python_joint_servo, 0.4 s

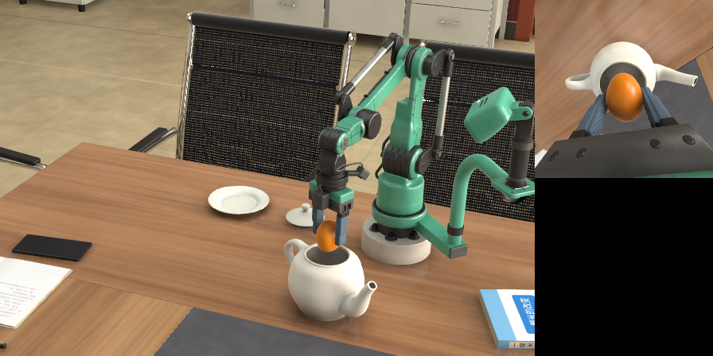R joints -31 -4 108 0 90 12, 236 143 162, 0 0 -100, -32 95 0, 45. Camera 896 1375 951, -36 -82 -44, -92 40 1
arm.servo_j([-0.544, -0.075, 1.887, 0.000, 1.566, 0.216])
arm.gripper.move(0.045)

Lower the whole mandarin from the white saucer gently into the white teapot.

arm.servo_j([-0.536, 0.002, 2.073, 0.000, 1.566, 0.209])
arm.gripper.move(0.044)
